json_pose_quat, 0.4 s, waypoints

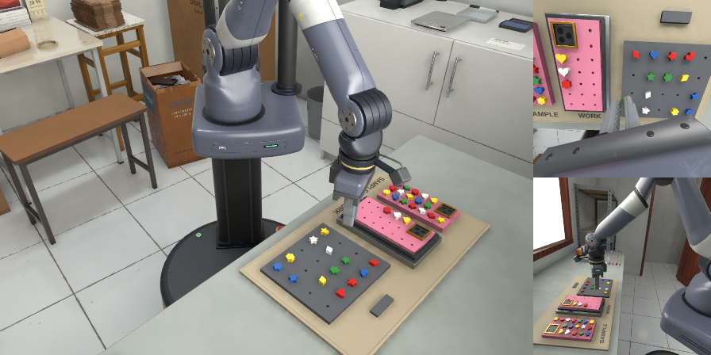R 472 216 894, 0 0 -100, 86 -51 0, 11. Base. Camera 1116 5 1470, -80 6 -59, 8 100 -1
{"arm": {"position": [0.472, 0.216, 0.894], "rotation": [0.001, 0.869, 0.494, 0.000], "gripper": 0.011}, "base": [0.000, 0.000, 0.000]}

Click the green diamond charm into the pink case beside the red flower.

{"arm": {"position": [0.415, 0.286, 0.892], "rotation": [-0.002, 0.927, 0.374, -0.001], "gripper": 0.000}}
